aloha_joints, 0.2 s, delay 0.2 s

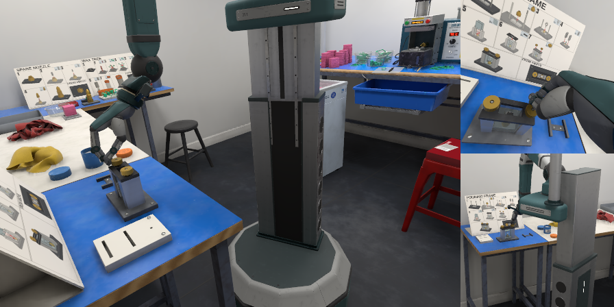R joints 27 65 109 -36 25, 546 -220 906, 22 17 -96, 68 -73 3, 0, tips 31 58 112, 20 58 124, 4 55 123. Torso joints 858. Base. Camera 969 345 1164, -80 -46 -39, -46 88 -10
[0.477, 1.141, 1.906, -0.631, 0.435, 0.00, 0.031, 0.058, 0.112, 0.020, 0.058, 0.124, 0.004, 0.055, 0.123, 0.858, 0.000, 0.000, 0.000]

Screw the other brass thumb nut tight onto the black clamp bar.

[0.474, 1.141, 1.912, -0.631, 0.435, 0.25, 0.019, 0.026, 0.124, 0.020, 0.070, 0.125, 0.003, 0.064, 0.124, 0.858, 0.000, 0.000, 0.001]
